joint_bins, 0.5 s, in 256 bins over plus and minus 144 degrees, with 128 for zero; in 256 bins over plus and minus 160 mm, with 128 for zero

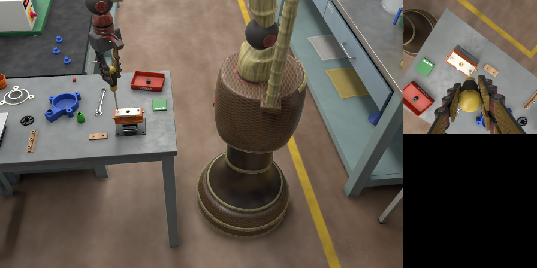R joints -29 7 28 80 0 64 67, 550 285 1128, 1 1 -100, 63 78 1, 31. Torso joints 236. Base. Camera 140 1290 1974, 6 -67 -74, -99 -11 2

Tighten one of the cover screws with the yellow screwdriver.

128 128 128 128 127 128 71 0 128 128 128 128
